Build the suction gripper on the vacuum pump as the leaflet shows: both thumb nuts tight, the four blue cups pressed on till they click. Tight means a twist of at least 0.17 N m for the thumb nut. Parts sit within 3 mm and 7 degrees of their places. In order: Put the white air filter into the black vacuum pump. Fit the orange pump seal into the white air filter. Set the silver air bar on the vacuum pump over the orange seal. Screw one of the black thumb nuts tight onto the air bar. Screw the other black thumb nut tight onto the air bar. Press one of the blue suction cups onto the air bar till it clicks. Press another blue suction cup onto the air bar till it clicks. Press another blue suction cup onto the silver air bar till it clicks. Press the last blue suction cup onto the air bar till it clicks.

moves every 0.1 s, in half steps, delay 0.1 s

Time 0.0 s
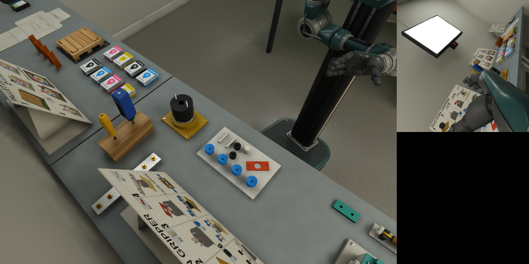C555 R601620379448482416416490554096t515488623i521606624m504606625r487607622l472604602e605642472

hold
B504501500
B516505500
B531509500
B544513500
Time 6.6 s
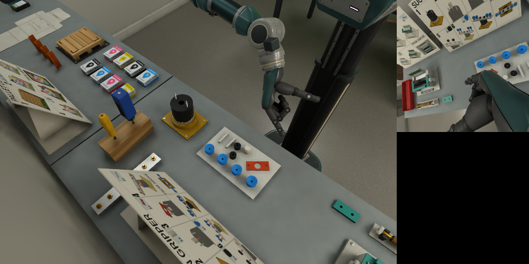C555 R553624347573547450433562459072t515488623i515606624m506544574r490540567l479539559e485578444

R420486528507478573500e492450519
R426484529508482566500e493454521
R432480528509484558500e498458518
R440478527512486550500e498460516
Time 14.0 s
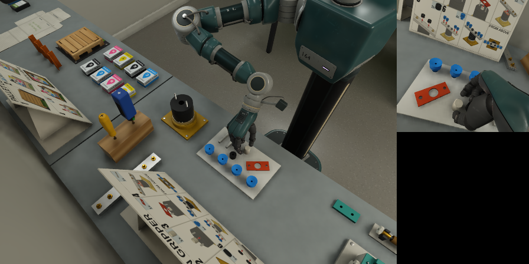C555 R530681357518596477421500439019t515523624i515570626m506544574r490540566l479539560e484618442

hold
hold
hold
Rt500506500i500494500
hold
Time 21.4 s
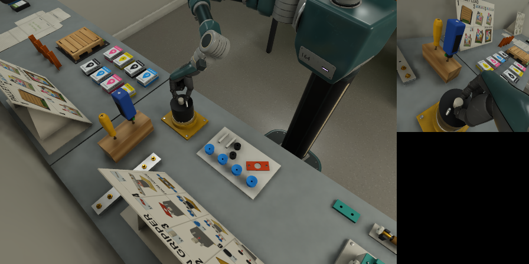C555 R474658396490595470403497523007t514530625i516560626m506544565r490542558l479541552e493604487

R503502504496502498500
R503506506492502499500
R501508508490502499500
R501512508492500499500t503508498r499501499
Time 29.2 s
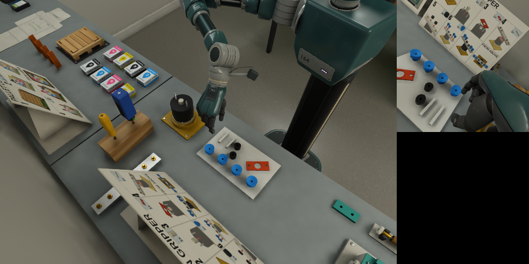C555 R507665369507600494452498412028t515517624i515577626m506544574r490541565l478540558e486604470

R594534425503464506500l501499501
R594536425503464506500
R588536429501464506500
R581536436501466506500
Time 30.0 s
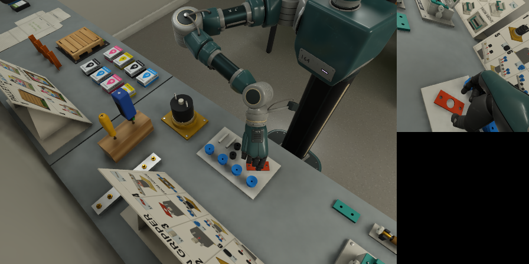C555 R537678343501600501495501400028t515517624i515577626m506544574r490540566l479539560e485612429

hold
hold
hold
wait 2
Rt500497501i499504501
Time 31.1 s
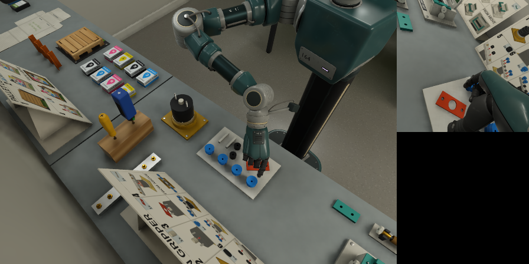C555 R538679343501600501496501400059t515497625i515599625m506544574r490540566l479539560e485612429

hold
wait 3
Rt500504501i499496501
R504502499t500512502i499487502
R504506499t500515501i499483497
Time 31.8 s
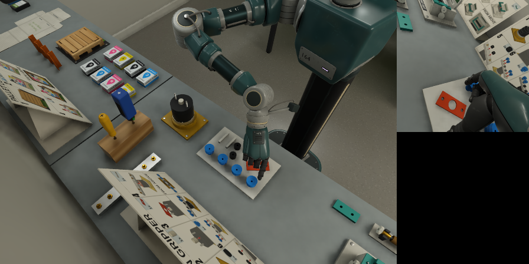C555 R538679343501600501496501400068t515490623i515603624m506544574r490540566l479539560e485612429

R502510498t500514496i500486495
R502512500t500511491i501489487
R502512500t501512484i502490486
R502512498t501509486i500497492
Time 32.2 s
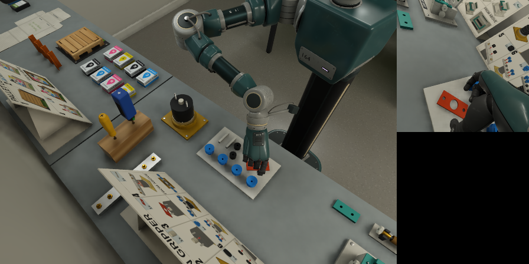C555 R538681343501600501496501400039t515509618i515582616m506544574r490540566l479539560e485613428

R502512498t500505492i500497495
R504512499t499501499i499500500
R502512500t500499500i500500499
R502512498498500502500t500501500i500499500
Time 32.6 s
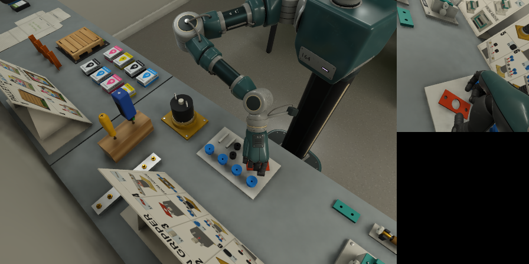C555 R538683343501600501496501400030t515516608i516578609m506544574r490540566l479539560e486615428

R502512498t500504499i500497499m500500498r500500498l500500498
R504512501t500504499i500496499m500500497r500500497
R502512500i500497499m500500497l501500497
R502514500t500499499i500501499m500500502r500500502l500500501
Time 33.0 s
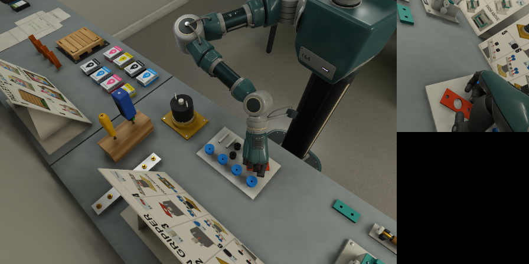C555 R538686343500600500496500400026t516519607i516575608m506544572r490540564l479539558e486617428

R502512498r500500502
R504512499r500500502
R504512499
R504512501
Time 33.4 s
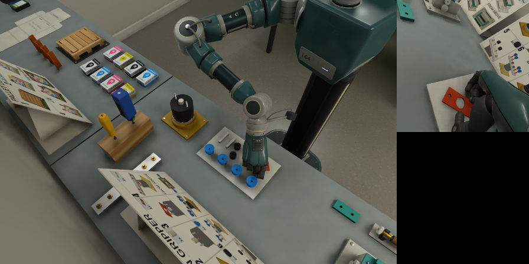C555 R538688343500600500496500400027t516518606i516577607m506544575r490540566l478539559e486619428

R502510498
R502510498
R502500500
hold
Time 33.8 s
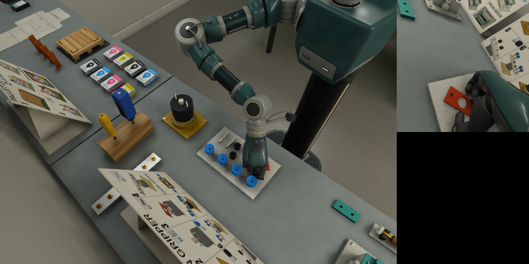C555 R538690342500600499496500400027t516518606i516577607m506544575r490540566l478539559e486620428

Ri500500501
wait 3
Rt501501500i500499500
Rt501505500i500495500
hold
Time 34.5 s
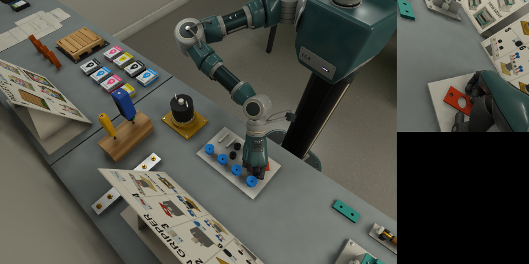C555 R538690343500600499496499400027t516518606i516576607m506544575r490540566l478539559e486620428

R502500498i501495500
Rt500502500i500495500
Ri500495500
Rt500498500i501495500
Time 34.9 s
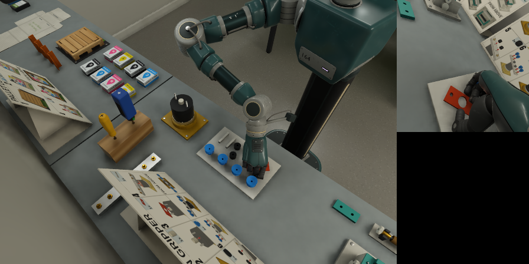C555 R538690342500600500496500400019t516523606i517569607m506544575r490540566l478539559e486620428

Ri500500501
Rt500502499i500499499m500500499
R502502500t500504499i500498499m500500497r500500497l501501498
Rt501505499i501497498
R502504500i501496499m500500497r500500497l501500497
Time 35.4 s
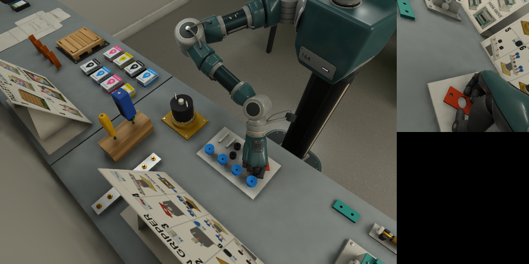C555 R538690342500600500496500400018t516523606i517568607m506544573r490540565l479539559e486620428

Ri501495498m500500497r500500497l500500498
Rm500500497l500500498
Rt500503499i500495499m500500497r500500497l500501498
hold
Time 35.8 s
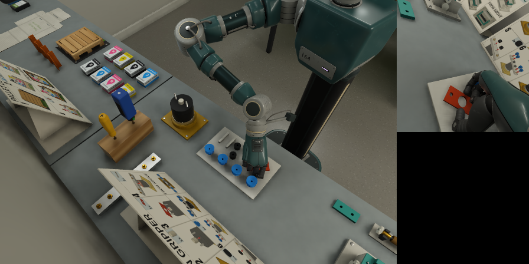C555 R538690343500600500496500400017t517524606i518568607m506544569r490540561l479540556e486620428

Rm500500497r500501497l501501498
hold
R502496500m500500497r500501498l500501498
R502486500
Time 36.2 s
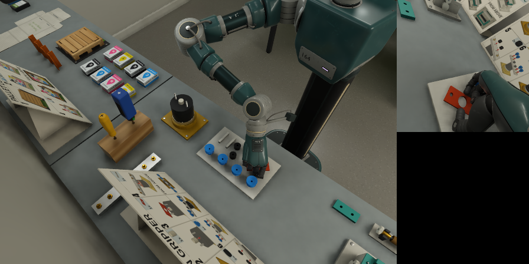C555 R538690343500600500496500400017t517524606i517568608m506544566r490541558l479541553e486620428

R495468505500506500500
R475446521500514500500i501494498m500501498r500501499l500500499
R453432538500520500500
R437432552502524500500
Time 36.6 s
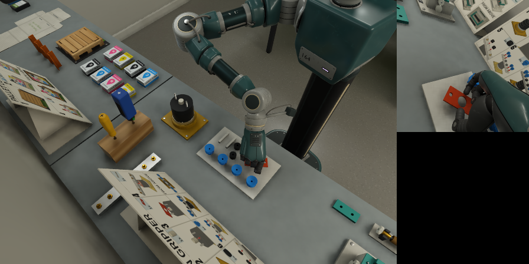C555 R535682345500600499490499401017t517524607i517568608m506544563r490541557l478541552e485616430

R428436559502524500500r499501499
R423440563502524500500
R421444565500524500500
R421448565500526500500
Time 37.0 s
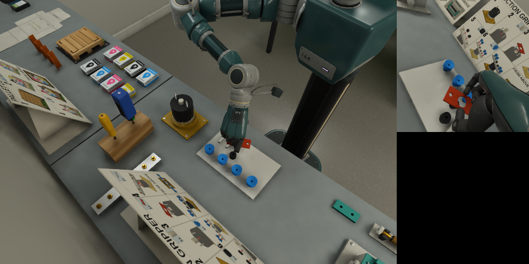C555 R520669357501600500473500404017t517524607i517568608m506545563r490542556l478541551e483607448

R421450565502526500500
R419450564502526500500e522470598
R419452566502524500500e528472596
R419454568500524500500e532484593
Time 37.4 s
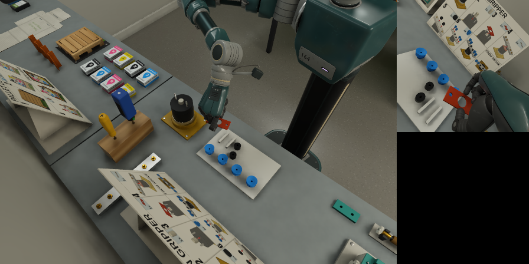C555 R504659371501600500456500410017t517524607i517568608m506545563r490542556l478541551e486601469

R417454568500526500500e535490587
R417458568502526500500e536492581
R417466566502524500500
R417474564502524502500
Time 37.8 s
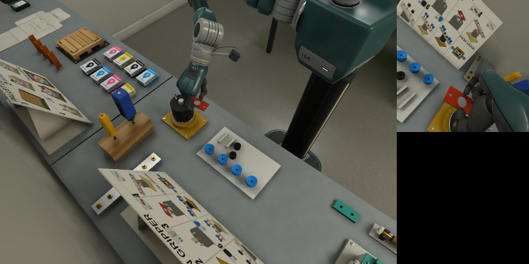C555 R487651385501600500441500419017t517524607i517568608m506545563r490542556l478541551e493598486

R428492557500522502500
R455510539500516500500
R479520520500510500500
R496516503
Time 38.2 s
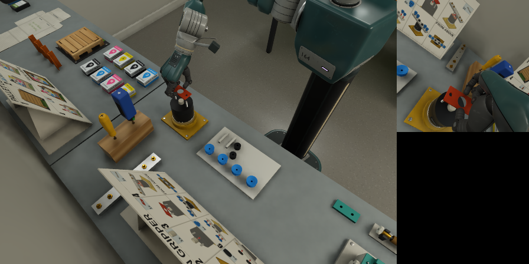C555 R474650396501600499431500428017t517524607i517568608m506545563r490542556l478541551e499600496

hold
hold
R504498501
hold
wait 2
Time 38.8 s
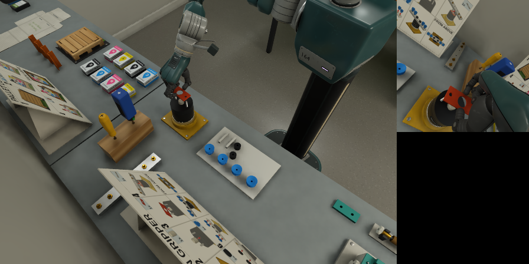C555 R474652396501600500430500428017t517524607i517568608m506545563r490542556l478541551e499601496

R502498498
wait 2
R502498500t498503498r500501500
R502502500
R502506500498500500500
R502510500
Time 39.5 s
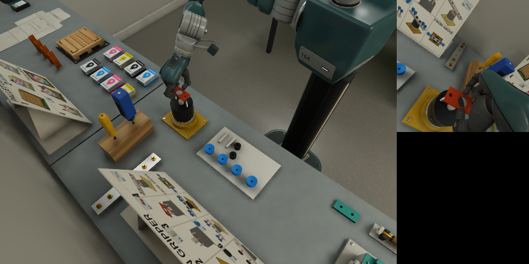C555 R474652396501600499430500428017t516524607i517568608m506545563r490543556l478541551e499601496

R502510500498498498500
R502510498496498498500
R502510498
R502512500498500500500
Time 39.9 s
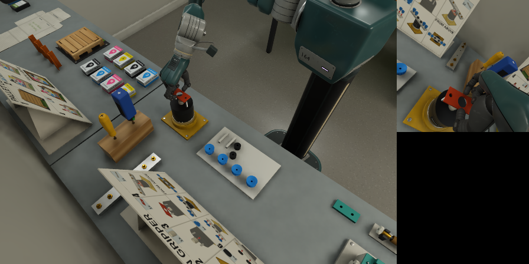C555 R473654396502600497431500428017t516524607i517568608m506545563r490543556l478541551e499601497

R502510498498500500500
R502510498
R504510501
R504512501
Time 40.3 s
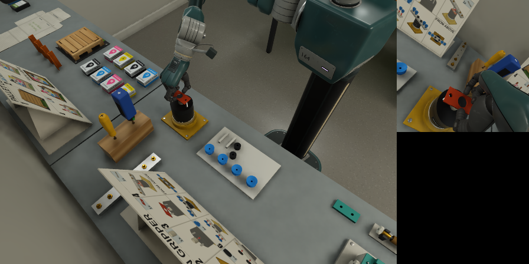C555 R473656396503600496431499428017t516524607i517568608m506545563r490543556l478541551e500602497

R504512499
R502498500
R502498500
hold
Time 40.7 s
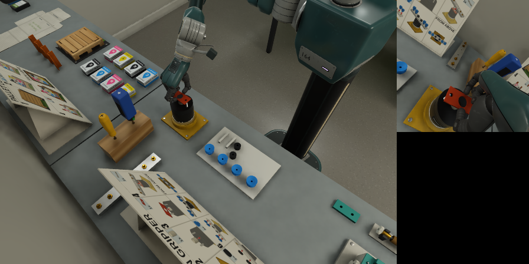C555 R473657396503600496431499428017t516524606i517569608m506545563r490543556l478541551e500603498

hold
hold
hold
R506494499t501502499
R506490497500504502500
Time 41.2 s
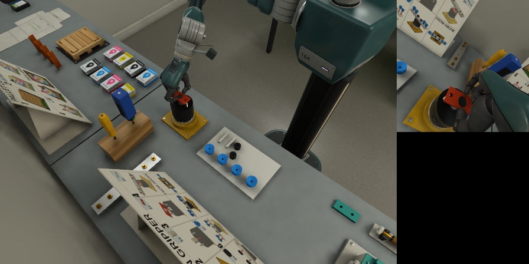C555 R473657396503600496431499428017t516524606i517569608m506545563r490543556l478541551e500603498

R506488497500506502500
R506488499500506502500
hold
hold
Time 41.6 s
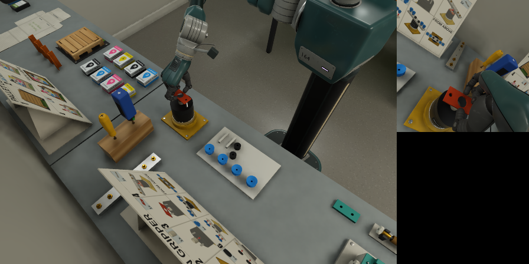C555 R474655395501600496429498430017t517524607i517568608m506545563r490543556l478541551e499602497

hold
hold
R502502498497496496500
R500504500495494491500
R498508500495496493500
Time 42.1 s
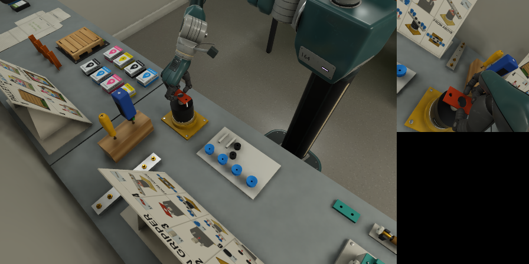C555 R474655395503600495430498429017t517524607i517568608m506545563r490543556l478541551e500602498

R500508500497498496500
R502510500
R502510500
R504510499
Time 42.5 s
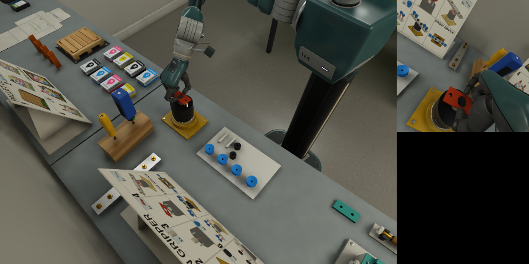C555 R474657396507600493431499428017t517524607i517568608m506545563r490543556l478541551e500603499

R504510499
R504510499
R502512500
R502510500
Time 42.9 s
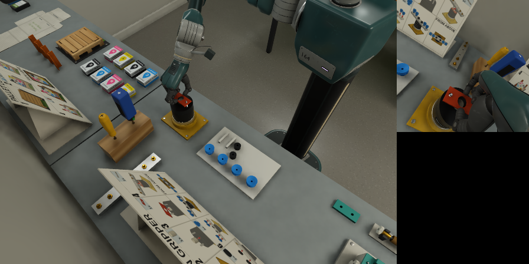C555 R474659395507600493431499428017t517524607i517568608m506545563r490543556l478541551e500604498

R502510500
R502510498
R504510499
R504510499
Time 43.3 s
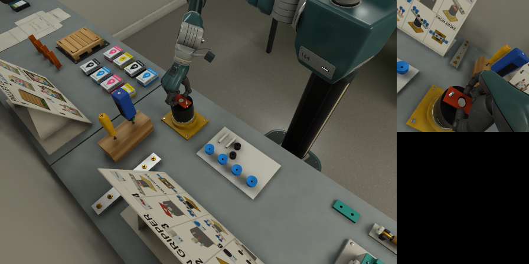C555 R474662395507600493431499428017t517524607i517568608m506545563r490543556l478541551e500604498

R502508500
R502504500
hold
hold
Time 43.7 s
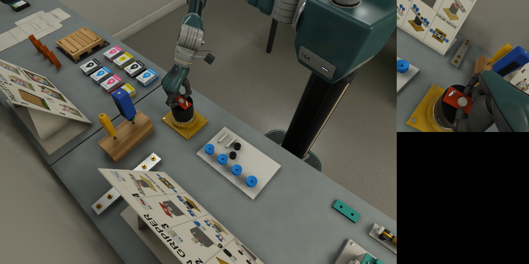C555 R474663395507600493431499428017t517524607i517568608m506545563r490543556l478541551e500605498

Rt499501500i500497499
R502496498t499500500i500499500
Rt500499500i500501500
R502494498t500498500i500502500
R502494500t500497500i500503500
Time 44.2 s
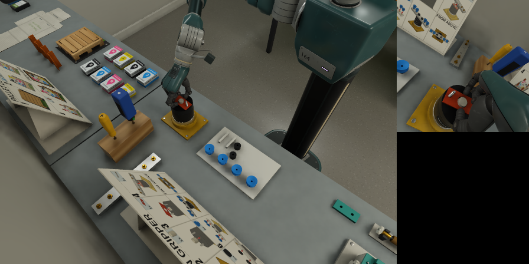C555 R474663395507600493431499428018t516523607i517568608m506545563r490543556l478541551e500605498

R502490500t499494500i499507500m500499504r500498503l500499501
R504478501t499491503i498511502m500499506r500499503l501498505
R504466499t499493502m500500506r500498507l500499504
R503456494500508500500i499505502m500500506
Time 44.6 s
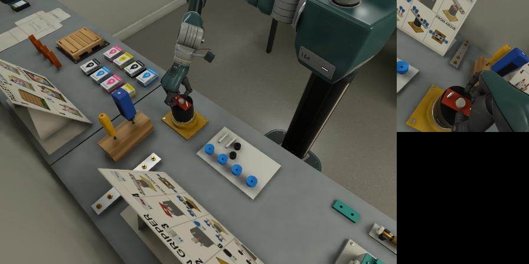C555 R474661396506600493431499428028t516517608i516576609m506544566r490542558l478540553e500604498

R497454490498520500500m500500506r500500504l500500502
R489466474498530500500r500500502
R482488463498536500500r500500502
R480504455498540500500l501500502e465490441
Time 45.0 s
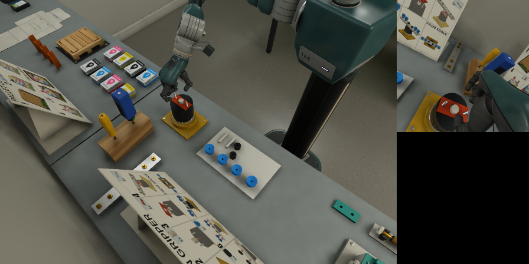C555 R472653393506599491423499437034t515513609i515581611m506544573r490541564l478540557e498602496

R479512457496540499500e469492444
R479516457496540501500
R481518459496540501500r500499501l500500501
R481520457498542500500
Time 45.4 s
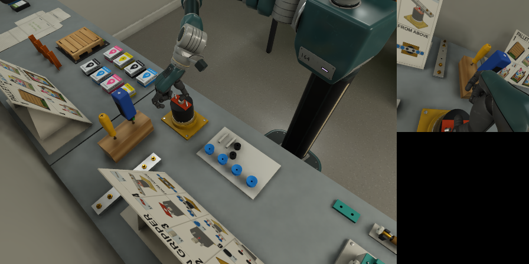C555 R467654385503599487408498460034t515513609i515581611m506544574r490541565l479540558e492601484

R481520459498542500500
R481522459496540499500l500499501
R481522459496540501500
R481522459496540501500
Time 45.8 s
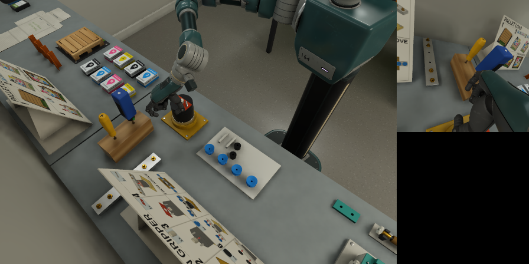C555 R463659376499599484401497488034t515513609i515581611m506544574r490540566l478539559e486602470

R483522460498540500500
R483524460498540500500
R481524459498540502500
R481524459496540501500
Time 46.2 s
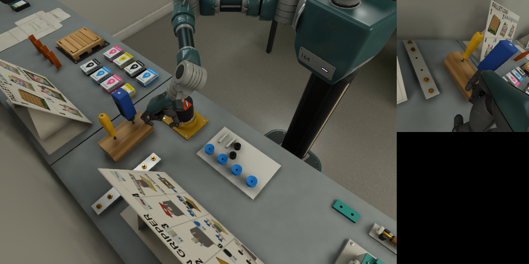C555 R458663368495598483401498516034t515513609i515581611m506544574r490540566l478539560e483605455

R481524459496540499500
R483524461496540499500
R483524460496540499500
R483524460496540501500
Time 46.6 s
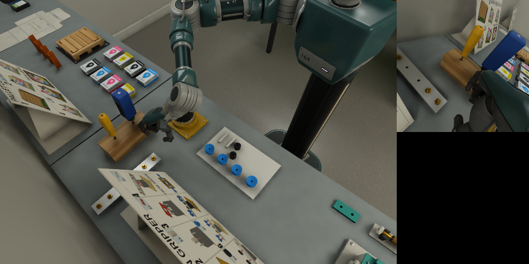C555 R453669360490598482410499543034t515513609i515581611m506544574r490540566l478539560e483609440

R483524461498538502500
R486518468498532500500
R491512477498524500500
R496504487
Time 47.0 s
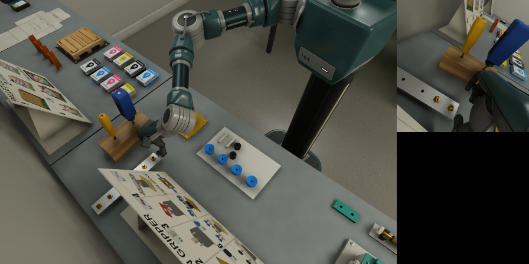C555 R449673353486598484424500565034t515513609i515581611m506544574r490540566l478539560e486613425

R501500496500504502500
hold
hold
R502500500500500500500
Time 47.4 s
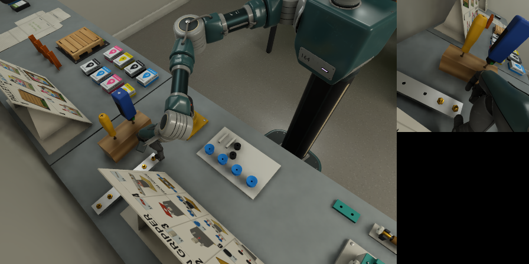C555 R448674351484597484427500569034t515513609i515581611m506544574r490540566l478539560e487614422

Rt500500501i500500501m500500501
Rt501496507i501506508m499501512
Rt502488513i503516513m498514535
Rt501480513i506521511m499537546
Rt498480506i506514505m501557536
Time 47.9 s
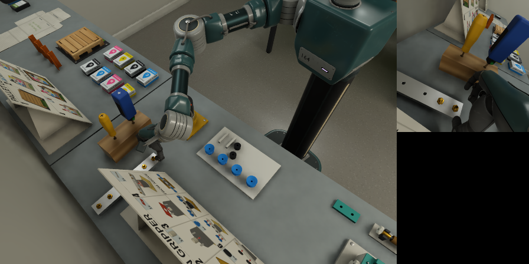C555 R448674351485597484427500569044t516508617i516589620m505545590r490540566l478539560e487614422

Rt500487501i506505501m502546516
Rt499494499i503503500m501528502
hold
hold
